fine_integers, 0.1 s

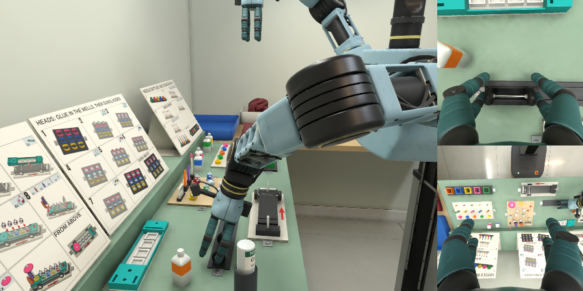R 412 -235 498, 0 0 -100, 0 100 0, 112, tips 19 -66 131, 19 66 131, -19 66 131, -19 -66 131. L 463 188 33, 31 1 -95, 2 -100 0, 66, tips 19 41 131, 19 -41 132, -19 -47 131, -19 47 131. Base. Camera 345 814 450, 16 -95 -28, -99 -16 -1
41174,-23548,49828,8,-31392,-16,11170,1860,-6584,13116,1857,6568,13122,-1857,6568,13122,-1857,-6569,13122,46328,18789,3282,-30980,-328,-4977,6582,1888,4126,13148,1857,-4076,13192,-1857,-4675,13130,-1857,4670,13119,0,0,0

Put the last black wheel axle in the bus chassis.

41172,-23541,49831,4,-31397,-17,11170,1860,-6583,13117,1857,6567,13123,-1857,6567,13123,-1857,-6567,13123,46330,18789,3285,-30981,-329,-4977,7635,1889,4619,13118,1857,-4677,13154,-1857,-4634,13113,-1857,4628,13102,0,8,2
